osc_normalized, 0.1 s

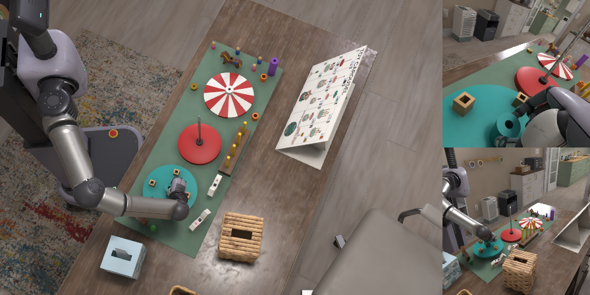R 374 -344 80, -34 16 -93, 42 91 0, 15, tips 13 19 104, 12 57 105, 6 37 54, -8 34 50. Base. Camera 455 -797 1671, 7 35 -93, 99 -10 4

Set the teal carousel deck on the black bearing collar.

[-0.009, -0.026, 0.127, 0.001, 0.006, 0.163, 0.98, 0.000, 0.000, 0.000, 0.000, 0.000, 0.000, 0.000, 0.000, 0.000, 0.000, 0.000, 0.000, 0.000, 0.000, 0.000]
